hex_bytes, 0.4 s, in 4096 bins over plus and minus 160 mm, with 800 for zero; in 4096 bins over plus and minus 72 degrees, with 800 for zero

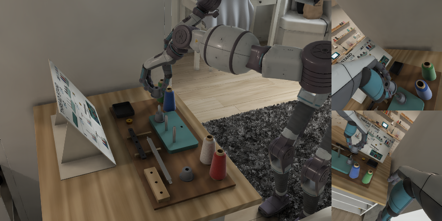R 80 604 1444, 0 100 -1, -98 -1 -21, 119, tips 21 -14 152, 30 130 154, 6 130 155. L -37 631 1142, -1 100 0, 98 1 -22, 24, tips 21 -35 153, 34 -80 155, 8 -79 154. Camera 807, 0 54 84, 100 0 0

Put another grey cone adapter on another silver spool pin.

7FF800800800800800000800800800800800800800800800519A458A8801802750ED2800800800800800800800800800
